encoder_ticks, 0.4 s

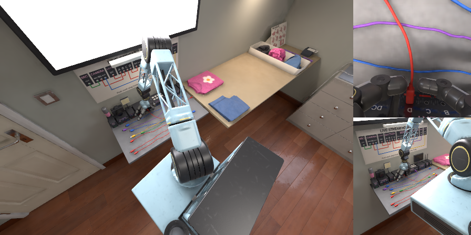R joints 29 60 13 96 -25 26 -83, 710 -217 33, 1 2 -100, 12 99 2, 13, tips 0 -19 158, 30 124 158, 0 17 160, -30 123 158. Torso joints 632. Base. Camera -9 151 994, 41 -42 -81, -72 -69 0
2376,2734,2201,3141,1768,2344,1103,13,0,-19,158,30,124,158,0,17,160,-30,123,158,632,0,0,2048

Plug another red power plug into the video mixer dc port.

2378,2720,2203,3154,1769,2345,1103,14,0,-19,158,30,125,157,0,17,160,-30,125,157,632,0,0,2048
